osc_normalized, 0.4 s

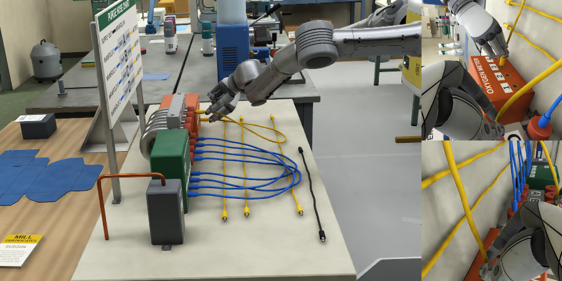R 778 -289 49, 78 -3 -62, 0 100 -5, 0, tips 17 39 134, 17 60 136, 7 47 80, -11 43 72. L 780 -90 149, 75 2 -66, 1 100 4, 0, tips 17 -40 135, 18 -61 135, 7 -47 81, -10 -44 72. Base. Camera 703 1627 724, 4 -93 -37, -100 -2 -5

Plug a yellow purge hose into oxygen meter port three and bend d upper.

[0.049, -0.006, 0.004, 0.000, 0.000, 0.000, 1.00, 0.002, 0.020, 0.003, 0.004, -0.031, -0.003, 0.000, 0.000, 0.000, 0.000, 0.000, 0.000, 0.053, 0.008, 0.004, 0.000, 0.000, 0.000, 1.00, -0.001, -0.011, 0.001, -0.001, 0.031, 0.000, 0.000, 0.000, 0.000, 0.000, 0.000, 0.000, -0.002, 0.000, 0.000]
